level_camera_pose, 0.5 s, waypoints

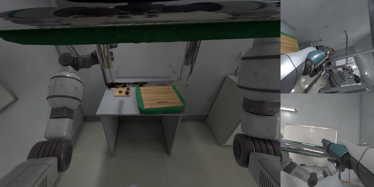R 164 75 335, -65 65 -38, -76 -59 28, 0, tips 85 117 98, 32 60 97, 7 51 70. L -131 181 561, 76 -23 -61, -65 -18 -74, 0, tips 71 -123 96, 32 -57 71, 7 -56 69. Base. Head 0 35. Camera 1400, 0 58 81, 100 0 0
R541519334435565462424441528000t500500500i500500500m500500500 L467545390576477439435482426000t500500500i500500500m500500500 B500500500 E500500

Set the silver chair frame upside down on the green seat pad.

R547544332434575493425434503000t498501501i500499493m500503496 L470550396577503437437510423000i501497499m500497497
